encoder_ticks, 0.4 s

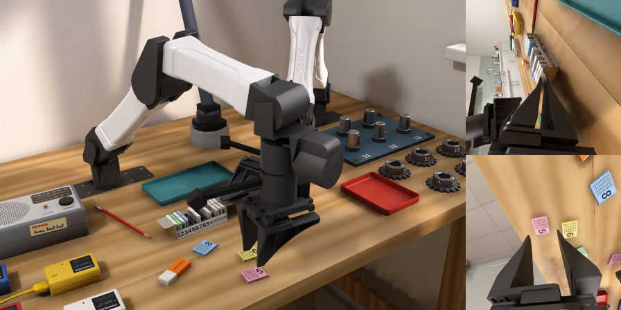R joints 16 49 52 79 90 -67, 504 -213 845, -1 0 -100, -99 12 1, 44. L joints 49 31 125 -40 68 78, 312 -146 832, 26 -88 -40, -9 39 -92, 6. Camera 1063 -596 1347, -76 48 -44, 54 84 -3
2231,2604,2645,2949,3070,1287,44,2602,2402,3467,1589,2816,2940,6

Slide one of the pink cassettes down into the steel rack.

2231,2604,2659,2931,3068,1277,44,2602,2402,3467,1589,2816,2940,3
